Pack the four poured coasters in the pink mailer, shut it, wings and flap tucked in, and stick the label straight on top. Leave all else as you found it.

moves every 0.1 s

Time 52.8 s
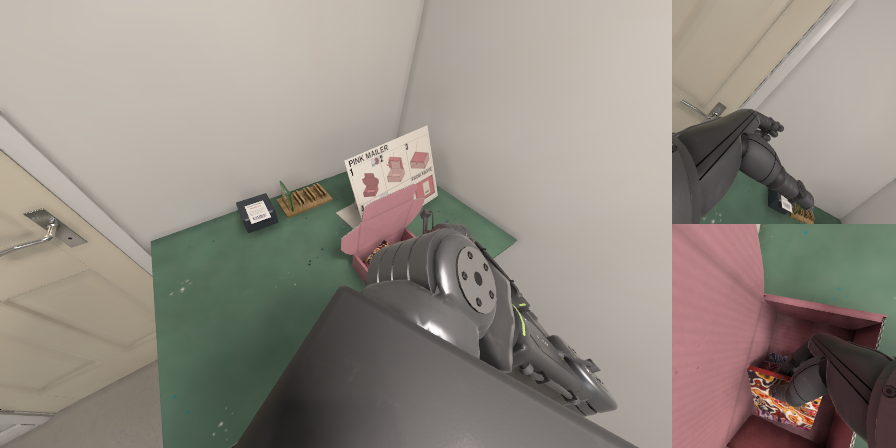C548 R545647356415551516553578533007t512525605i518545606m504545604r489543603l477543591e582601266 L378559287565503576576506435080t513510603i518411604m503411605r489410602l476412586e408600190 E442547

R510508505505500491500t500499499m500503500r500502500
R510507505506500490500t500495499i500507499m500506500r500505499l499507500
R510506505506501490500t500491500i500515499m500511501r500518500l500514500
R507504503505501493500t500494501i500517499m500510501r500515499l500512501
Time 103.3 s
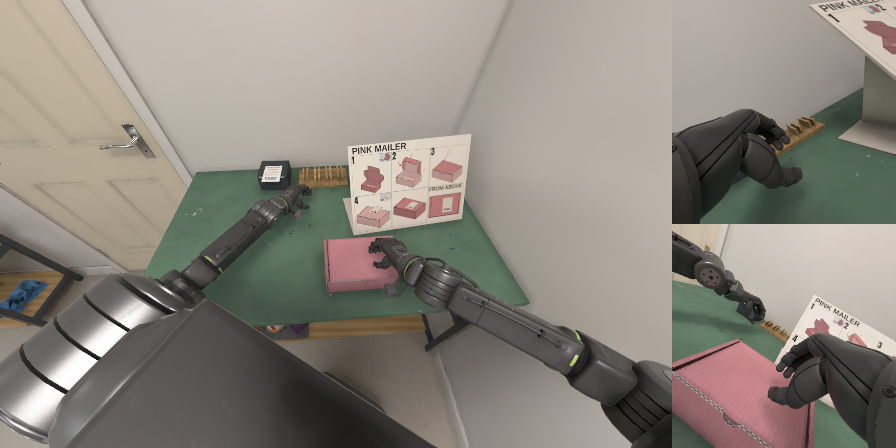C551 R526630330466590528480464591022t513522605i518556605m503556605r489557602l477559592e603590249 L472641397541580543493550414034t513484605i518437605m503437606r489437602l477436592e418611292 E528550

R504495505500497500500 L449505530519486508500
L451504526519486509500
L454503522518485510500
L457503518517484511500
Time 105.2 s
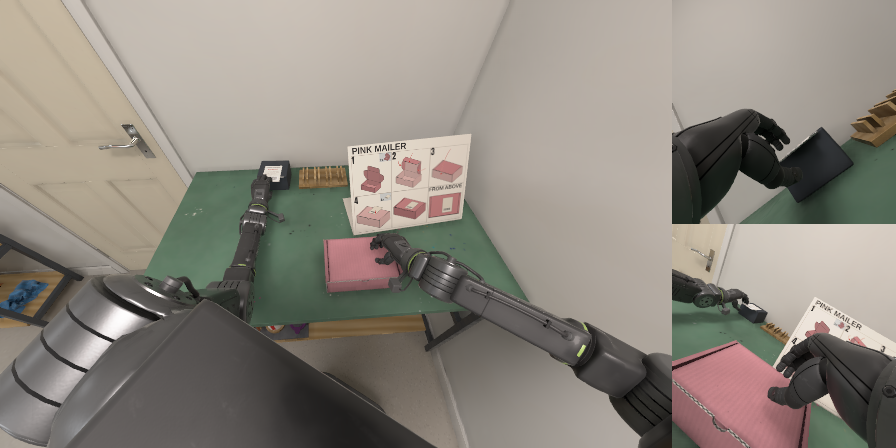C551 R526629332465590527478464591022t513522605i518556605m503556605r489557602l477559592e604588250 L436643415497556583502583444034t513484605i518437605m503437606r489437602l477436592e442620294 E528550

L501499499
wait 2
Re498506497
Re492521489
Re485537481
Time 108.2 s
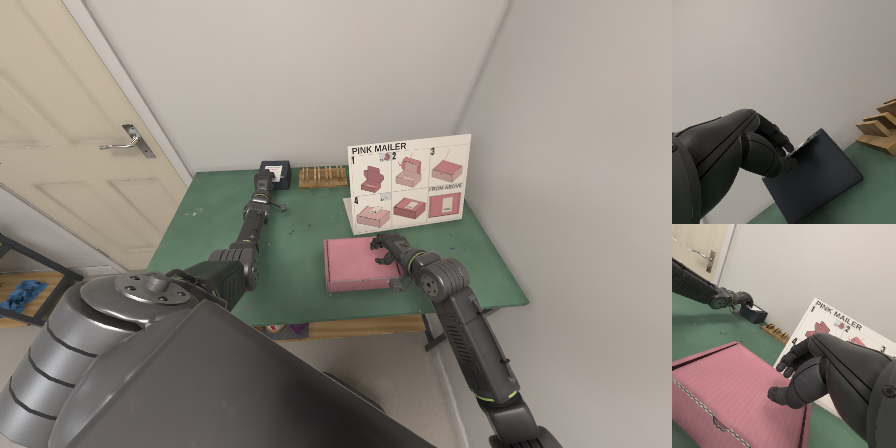C551 R526629332465590527478464591022t513522605i518556605m503556605r489557602l477559592e573622233 L436643426497556583502583444006t512470605i518452606m503450605r489454603l476452592e444611309 E528550

Lt500494500i500501500r500501499l500505499
Lt501495498i500503499m500501500r500503498l500502499
Lt501491496i499506497m500503499r501504498
Lt501488495i499509497m500504499
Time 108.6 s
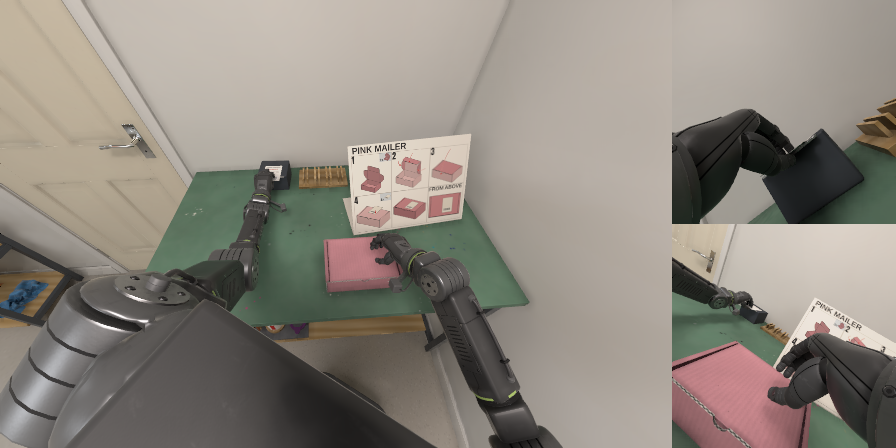C551 R526629332465590527477464591022t513522605i518556605m503556605r489557602l477559592e573622233 L435642426497556583502583444000t513465604i517453605m503451604r489454603l476455591e444611309 E528550

Lt501490496i499508497
Lt501492497i500509497
hold
hold
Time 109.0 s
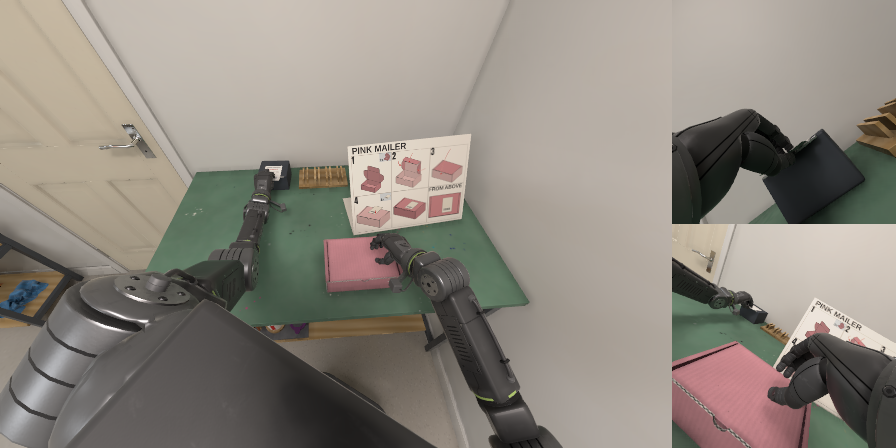C551 R526629332465590527477464590022t513522605i518556605m503556605r489557602l477559592e573622233 L435642427497555583502583445000t513464603i518453605m503452604r490454603l476455591e444610309 E528550

Lm500502499
Le507499502
Le511499503
Le514499504
Le514498504
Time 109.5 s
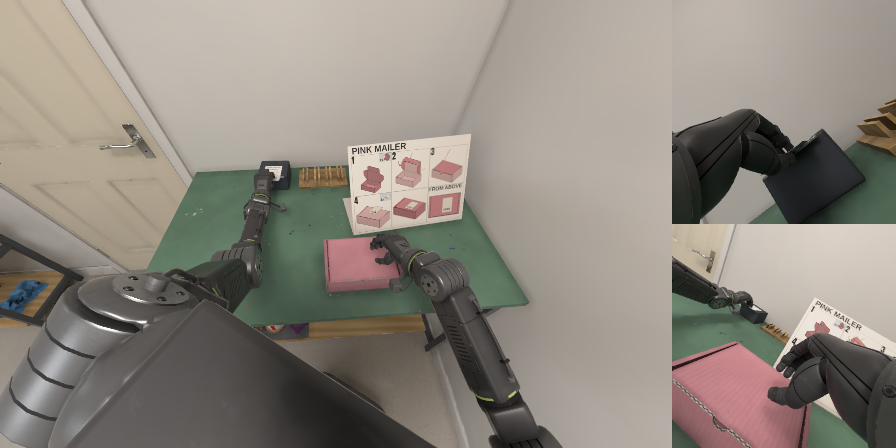C551 R526629332465590527478464590022t513522605i518556605m503556605r489557602l477559592e573622233 L435642427497555583502583445000t513464603i518453605m503452604r490454603l476455591e446611309 E528550

L501500498e514498504
L501494498e510502499
L500485499
L500478498
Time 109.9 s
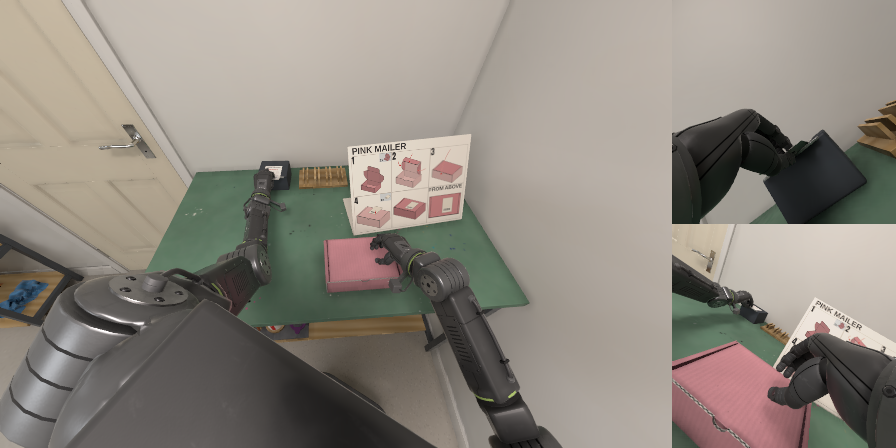C551 R526629331465590527477464591022t513522605i518556605m503556605r489557602l477559592e573622232 L435641426497556583502583444000t513464603i518454605m503453604r490455602l476455591e450611309 E528550

L500472498t500492497l501501500
L500468497m500501500
L500463497m500502500
L501459495501499501500i499507497
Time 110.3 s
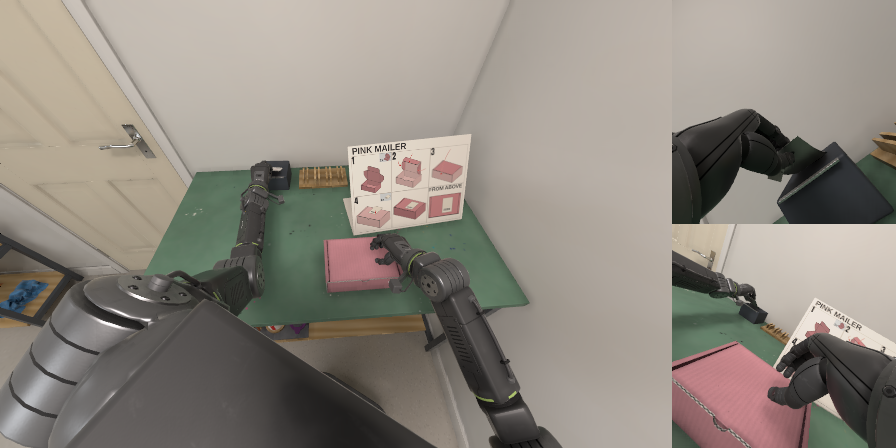C551 R526629331465590527477464590022t513522605i518556605m503556605r489557602l477559592e573622233 L435632426497556583502583444000t513464603i518455605m503453604r490457602l477456591e446614305 E528550

L503456490501498501500
L508459476502495501500m501503498
L513464461503492502500
L517470447505489503500
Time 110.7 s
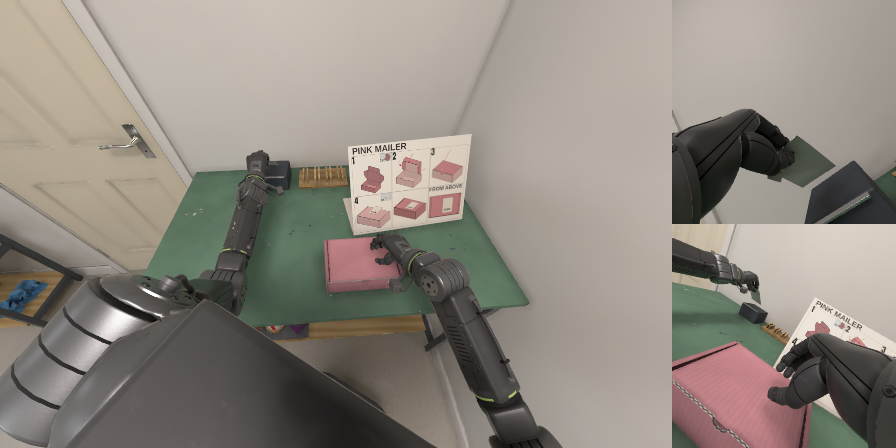C551 R526629331465590527477464591022t513522605i518556605m503556605r489557602l477559592e574622232 L437618420492555583504583445000t513464603i518455605m504454604r490457601l477456591e438617296 E528550

L518473439506487504500e525527450
L518477436506486504500e524524448
R501500500 L517480435505487504500e513518448
R502499503500498500500 L516484434505490503500e498512448
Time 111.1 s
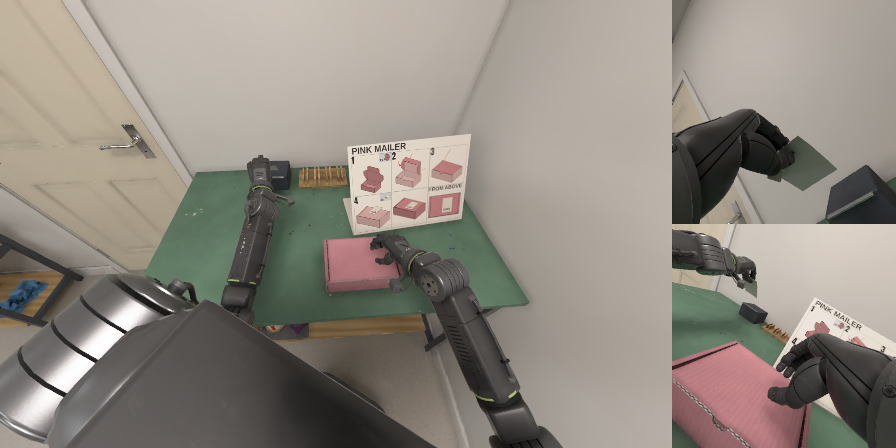C551 R526629332465590527477464591022t513522605i518556605m503556605r489557602l477559592e573621233 L443610400478550584508587451000t513464603i518455605m504454604r490457601l477456591e443626279 E528550

R505498508500495500500 L516488433505494503500e483506448
R507497511500493500500 L516494433505498503500e469499448
R509496513501492500500 L518499433504502502500e465494447
R509496513501492500500 L518505433503507502500e465489443
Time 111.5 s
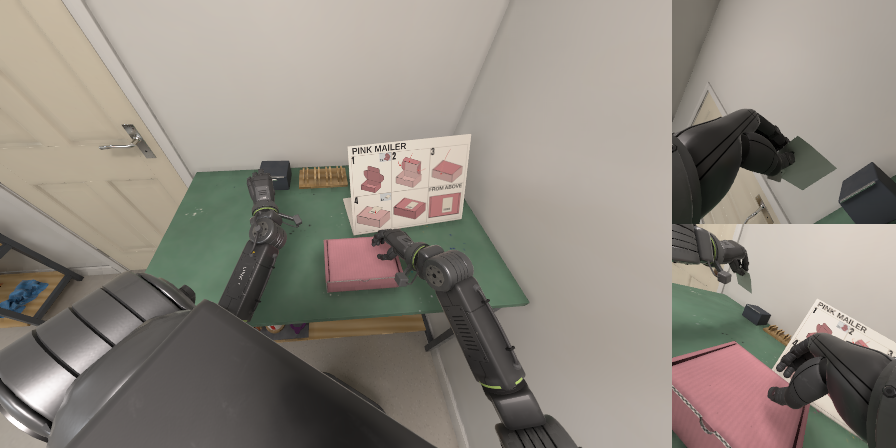C551 R528629335463590525471464589022t513522605i518556605m503556605r489557602l477559592e577619237 L449607378473545585507589455000t513464603i518455605m504454604r490457601l477456591e436626261 E528550

R509496513501492500500 L518510433503511502500t499493498e465483441
R509496512500492500500 L517514433502514502500e467478439
R509496513500492500500 L517516433502515502500e469473440
R508496513501492500500 L517517433502516501500e469467444
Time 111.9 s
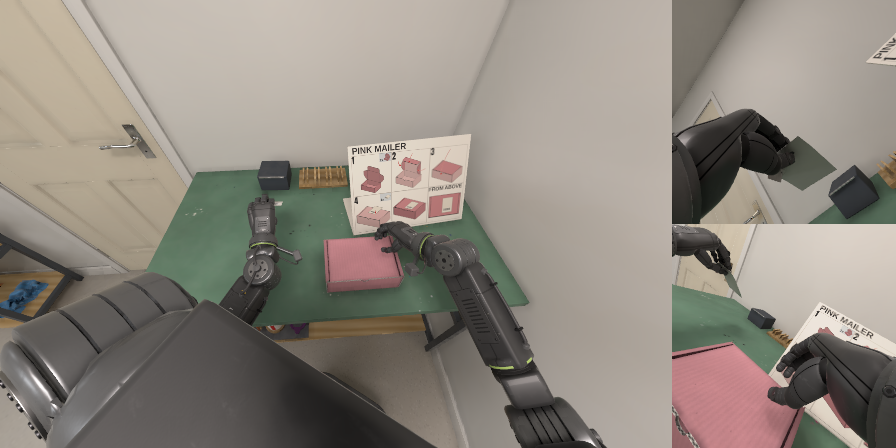C551 R531628340461590521463464586022t513522605i518556605m503556605r489557602l477559592e580615243 L455611356484542589500590457000t513464604i518456605m504454604r490457601l477456591e425620241 E528550

R508495513501492500500 L518518433502517501500e465462453
R508496513501493500500 L518518433502517502500e460457464
R508496513500493500500 L517518436502517502500
R506497509500495500500 L513513452502513501500
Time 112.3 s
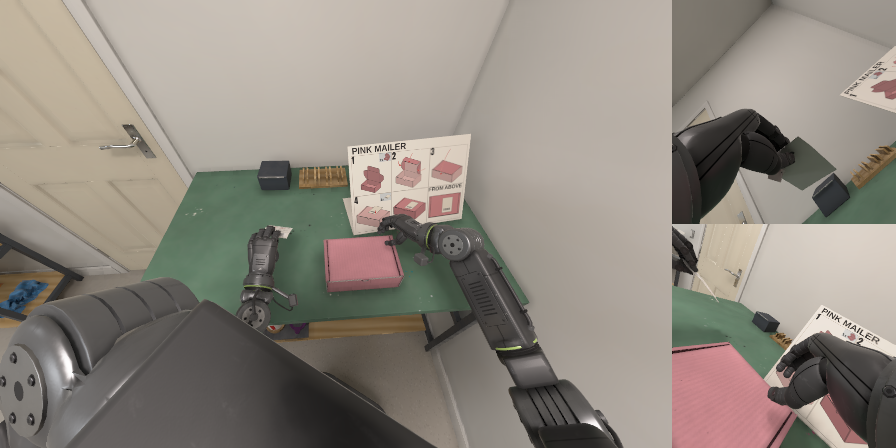C551 R534626344459590518456463582022t513522605i518556605m503556605r489557602l477559592e582611248 L462616334500540592491591460000t512464604i518456605m504454604r490457601l477456591e412606227 E528550

L507508473
hold
L501502498500501501500t500493497m500504498l500501500
hold
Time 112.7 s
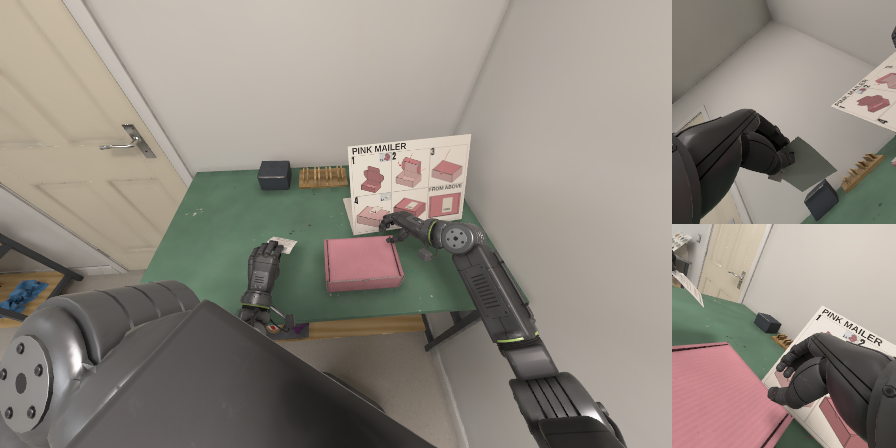C551 R534626346459590517453463581022t513522605i518556605m503556605r489557602l477559592e582609250 L464618328507539592489592462000t513464604i518456605m504454604r490457601l477456591e408602226 E528550

R500499499 L500500499
B501497502
B506488509
B513474519
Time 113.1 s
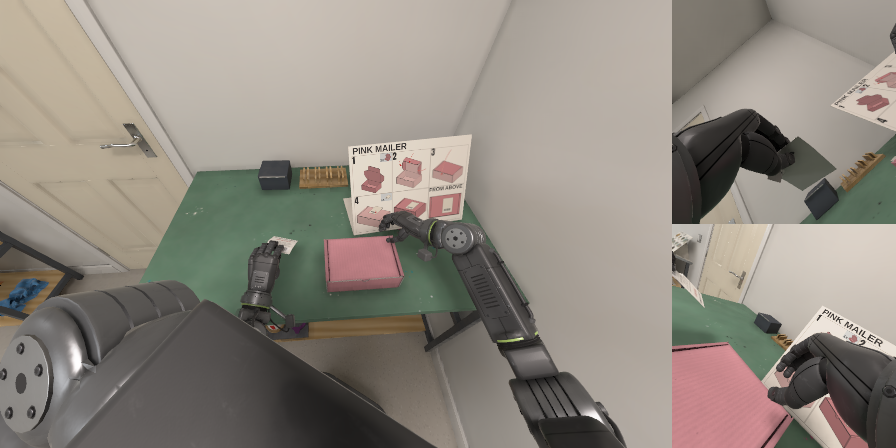C551 R535626346459590517453463581022t513522605i518556605m503556605r489557602l477559592e584609250 L464619328507539592489592462000t513464603i518456605m504454604r490458601l477457591e409602226 E528550

B520461529
B524452535
B526448538
B526450537
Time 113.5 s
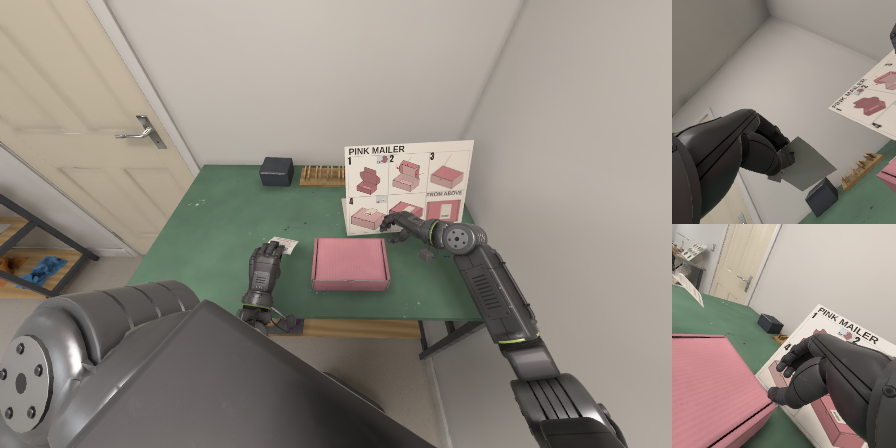C551 R535626346459589517454463581022t513522605i518556605m503556605r489557602l477559592e582609250 L464618328506539592488592462000t513464603i518456605m504454604r490458601l477457591e408602227 E528550

B522457532
B516468523
B509482513
hold
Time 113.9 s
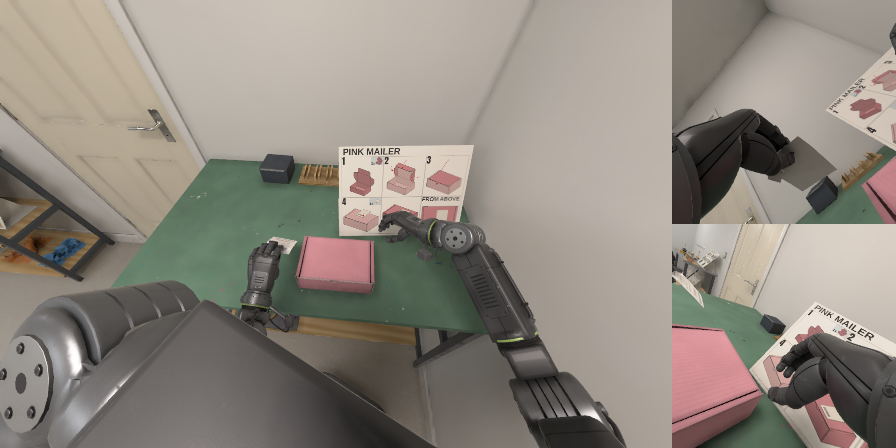C551 R533626346458589517454463581022t513522605i518556605m503556605r489557602l477559592e580609250 L463618328506539592488591462000t513464603i518456605m504454604r490458601l477457591e406602226 E528550

hold
hold
hold
hold
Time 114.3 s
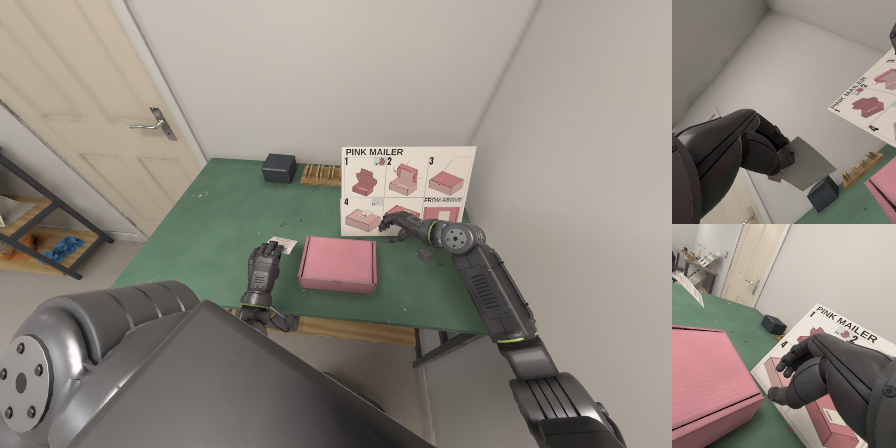C551 R535626346459590517453463581022t513522605i518556605m503556605r489557602l477559592e583609250 L464619328507539592488592462000t513464603i518456605m504454604r490458601l477457591e409602226 E528550

hold
hold
hold
hold
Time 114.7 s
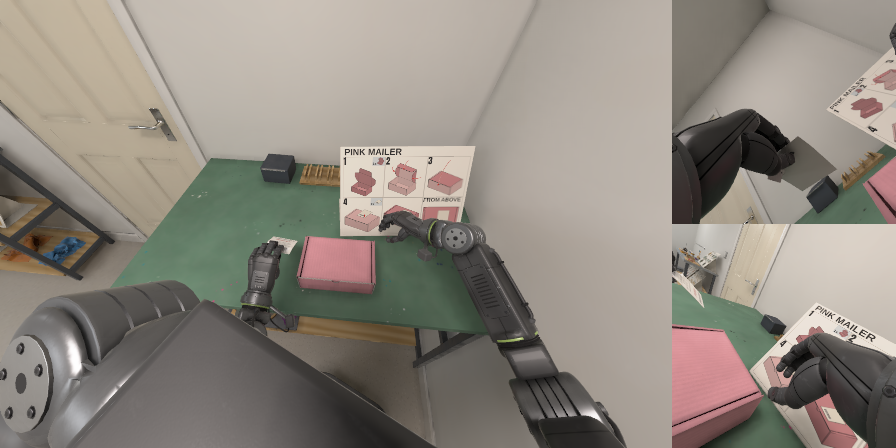C551 R534626346459589517454463581022t513522605i518556605m503556605r489557602l477559592e582609250 L464618328506539592488592462000t513464603i518456605m504454604r490458601l477457591e408602226 E528550

hold
hold
L521500497499500499500
L541501495499500497500
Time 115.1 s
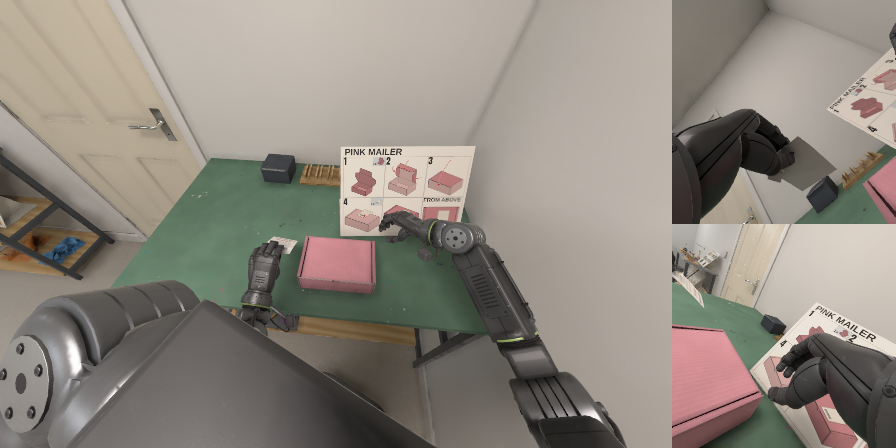C551 R534626346459590517454463581022t513522605i518556605m503556605r489557602l477559592e582609250 L465619328507540592488591461000t513464603i518456605m504454604r490458601l477457591e409603226 E528550

L557503495499500496500
L562504496499500496500e541534510
L562507500498500496500e535533525
L561510504e530532537
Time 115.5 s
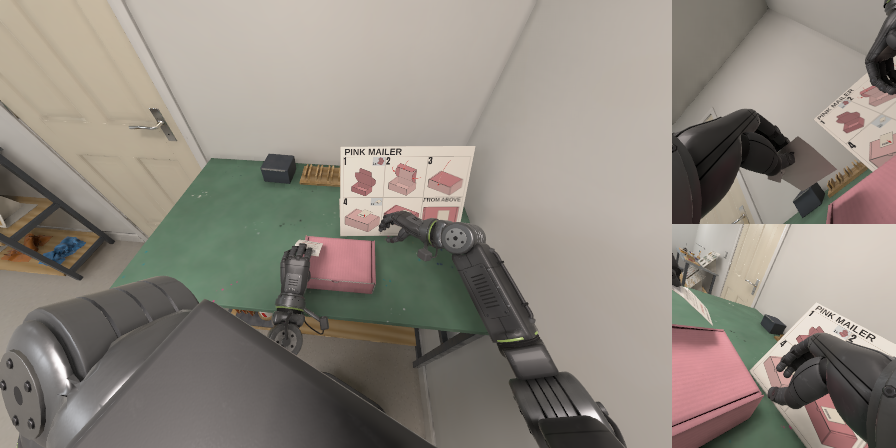C551 R534626346459589517454463581022t513522605i518556605m503556605r489557602l477559592e582609250 L484620327507541591493591460000t513464603i518456605m504454604r490458601l477457591e422614229 E528550

L558513508498500497500e530531543
L554515510e528527547
L542516510499501498500e521520543
R499500500500499500500 L528517509499501499500e514512532
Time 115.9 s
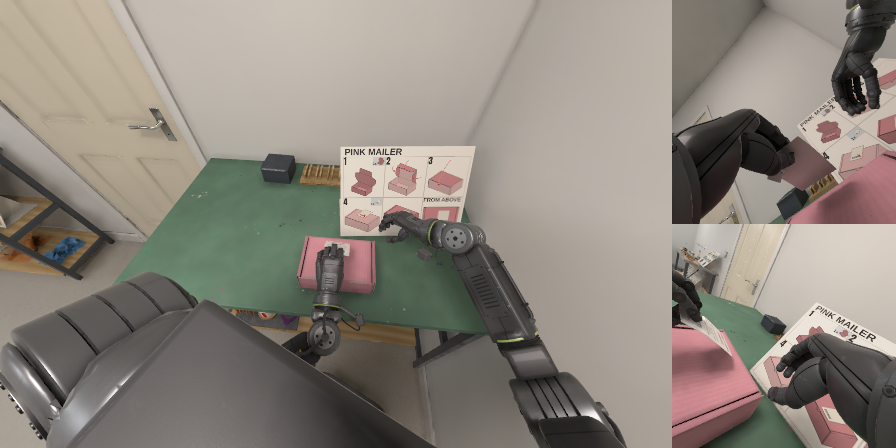C551 R534626346459590517454463581022t513522605i518556605m503556605r489557602l477559592e582609250 L502625330508542591496591459000t513464603i518456605m504454604r490458601l477457591e432623243 E528550

R492502508502495500500 L514518504498501500500
R484505516503490500500 L505518499497501500500
R479507521505487500500 L500518495496500500500
R477509518505485500500 L498518493495500500500
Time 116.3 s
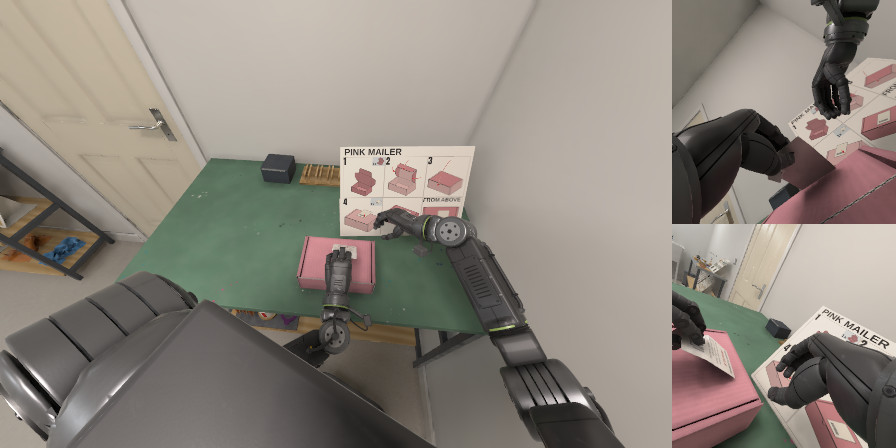C551 R530628350457589516447461575022t513522605i518556605m503556605r489557602l477559592e578607255 L506632331509544589496590456000t513464603i518456605m504454604r490458601l477457591e433625247 E528550

R479510503505485500500 L499519492494500501500t501492498m500504498
R482510489505486499500 L499518492494500501500
R488507484504490499500 L500512493
hold
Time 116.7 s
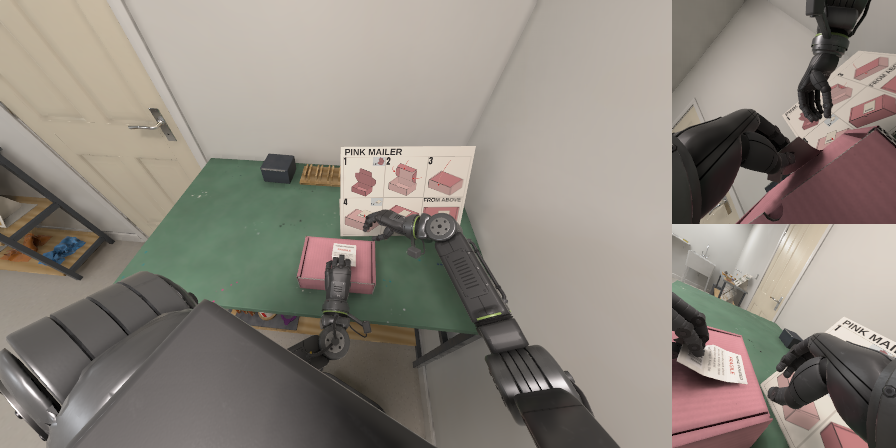C551 R524631349455588514435458563022t513522605i518556605m503556605r489557602l477559592e574607258 L505638329508550587495587451000t513464604i518456605m504454603r490458601l477457591e434624245 E528550

hold
hold
hold
hold
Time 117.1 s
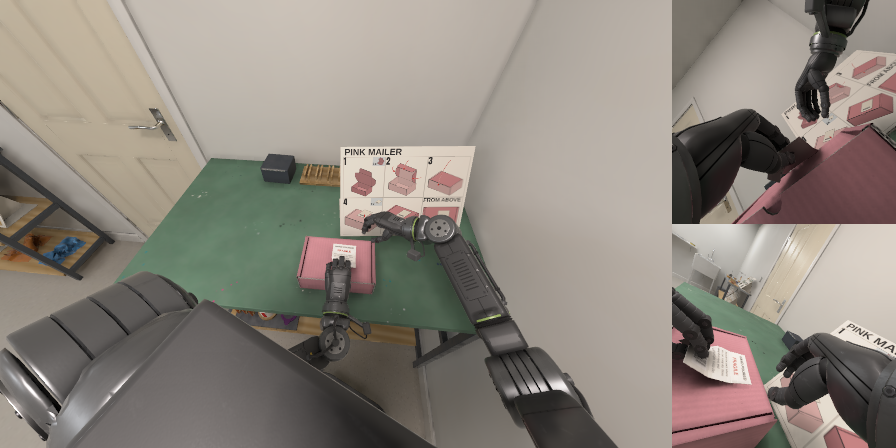C551 R524631349455588513434457562022t513522605i518556605m503556605r489557602l477559592e574607258 L505638328508550586495587450000t513464604i518456605m504454604r490458601l477457591e434624245 E528550

hold
L499500499
hold
hold
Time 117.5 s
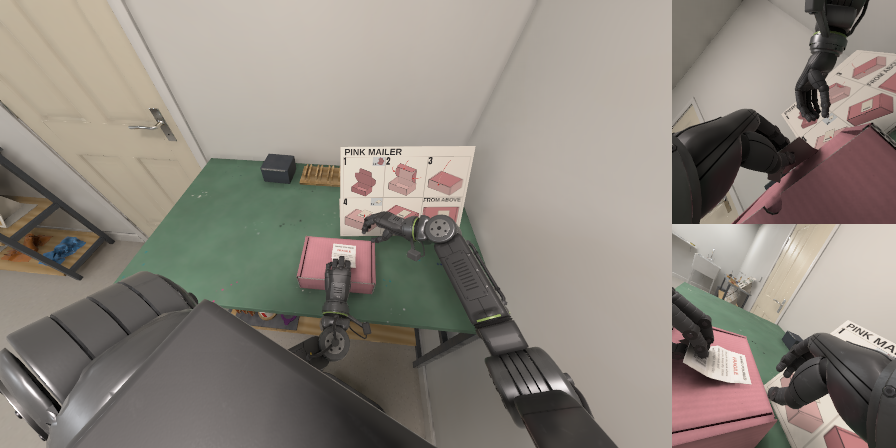C551 R524631349455588513434457562022t513522605i518556605m503556605r489557602l477559592e574607258 L505638328508550586495587450000t513464604i518456605m504454604r490458601l477457591e434624245 E528550

hold
L501500501500500499500
L503500502
L503500502500500498500
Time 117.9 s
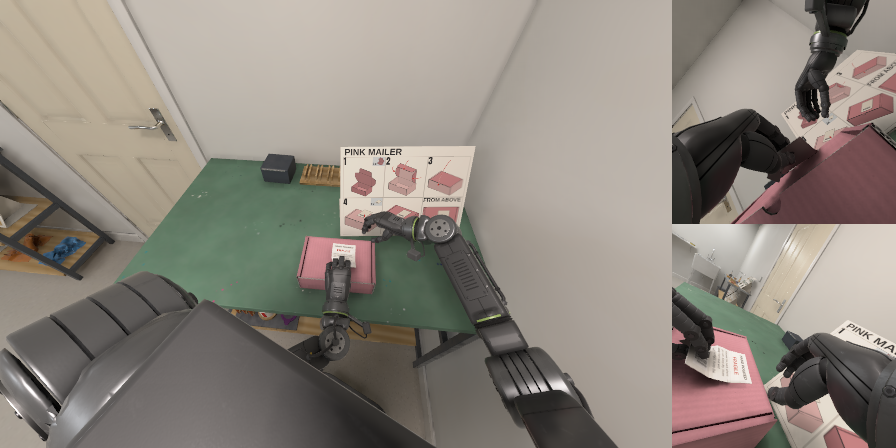C551 R524631349455588513434457562022t513522605i518556605m503556605r489557602l477559592e574607258 L506638329508550586496587450000t513464604i518456605m504454604r490458601l477457591e434624245 E528550

hold
hold
hold
R480504498
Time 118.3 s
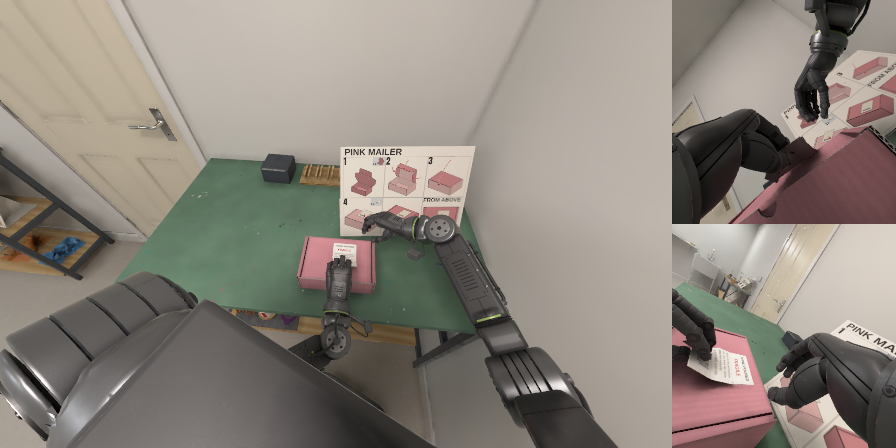C551 R524631349455588513434457562022t513522605i518556605m503556605r489557602l477559592e574607258 L506638329509550586497587450000t513464604i518456605m504454603r490458601l477457591e434625246 E528550

R462509497
R450513496500499500500
R451514496
R463514497e484502504
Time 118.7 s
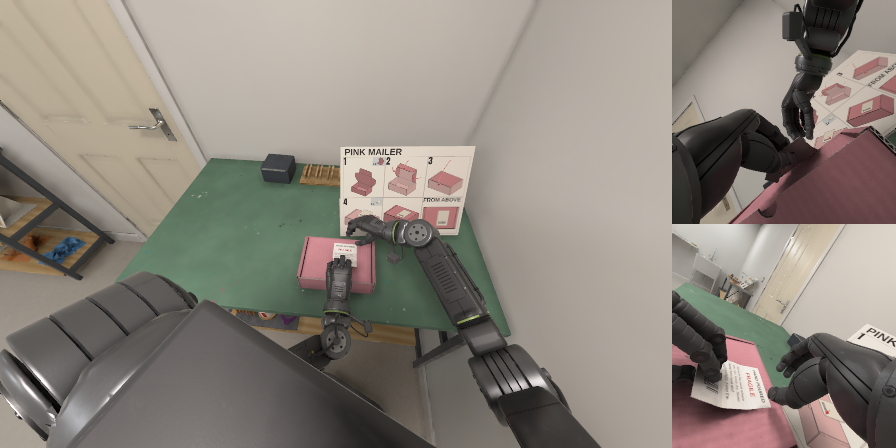C551 R511635348455589513434458562022t513522605i518556605m503556605r489557602l477559592e568609259 L506638329509550586497587450000t513464604i518456605m504455603r490458601l477457591e435625246 E528550

R476515497e493499504
R489515498e498499502
R497515498e498500501
R500510498
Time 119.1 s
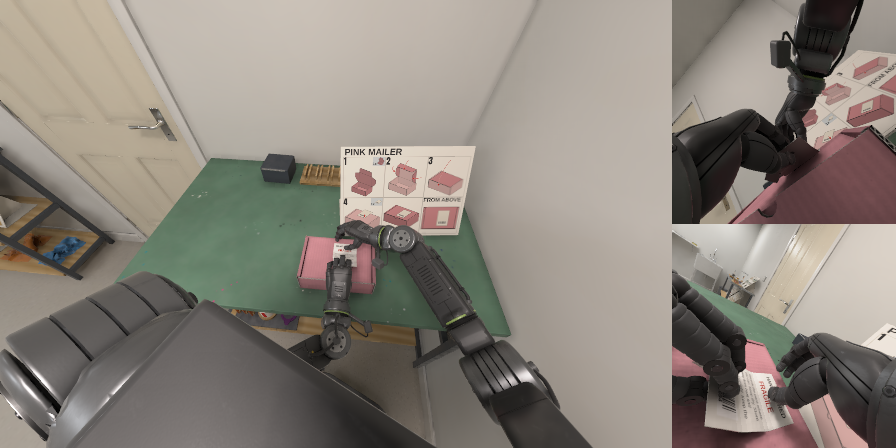C551 R504640348455588513434457562021t513523604i518556605m503556605r489557602l477559592e565609260 L506638329509550586497587450000t513464604i518456605m504455603r490458601l477457591e434625246 E528550

L500499499
Rt499496501
Rt498494501
Rt498493501
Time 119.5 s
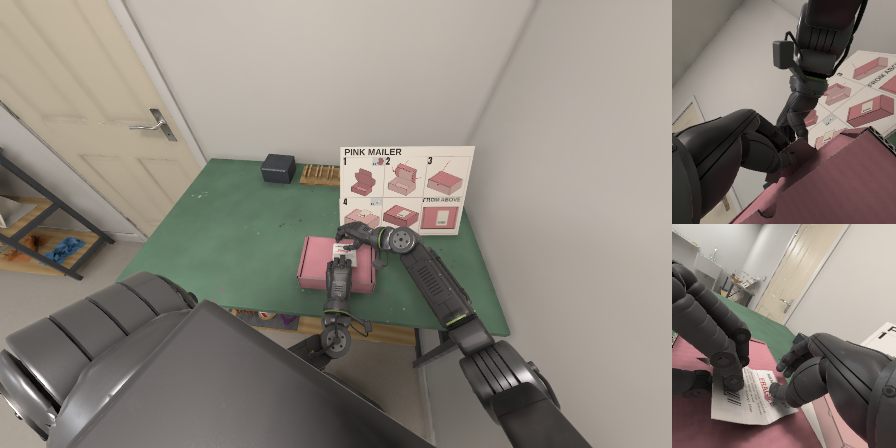C551 R505641348455588513434457562017t514527603i518556605m503556605r489557602l477559592e566609260 L506638330509550586497587450000t513464604i518456605m504455603r490458601l477457591e434625246 E528550

Rt498491501
Rt498490502 Lt500495498i500503499m500502499
Lt499500500i500501500m500501500
Rt497489502 Lt500501500i500499500m500499500r500499500l500499500
